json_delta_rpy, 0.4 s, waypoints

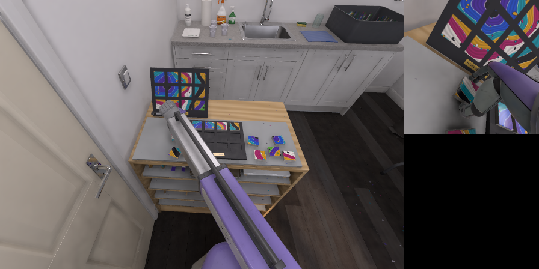R 592 654 31, 0 0 -100, 96 29 0, 63, tips 15 9 122, 24 86 123, 7 87 123, -9 31 78, -18 32 70. Base. Camera 25 208 751, 58 29 -76, 45 -90 0

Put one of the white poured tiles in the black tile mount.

{"arm": {"position": {"x": 0.2, "y": -0.4, "z": 0.2}, "grip": 0.58, "thumb": {"thumb_x": 0.0, "thumb_y": 4.1, "thumb_z": 0.0}, "index": {"index_x": 0.0, "index_y": -6.0, "index_z": 0.0}, "middle": {"middle_x": 0.0, "middle_y": -5.0, "middle_z": 0.0}, "ring": {"ring_x": -0.1, "ring_y": -0.2, "ring_z": -1.0}, "little": {"little_x": 0.4, "little_y": 0.2, "little_z": 0.4}}, "base": {"forward": 0.1, "left": 0.0, "turn_left": 0.0}}
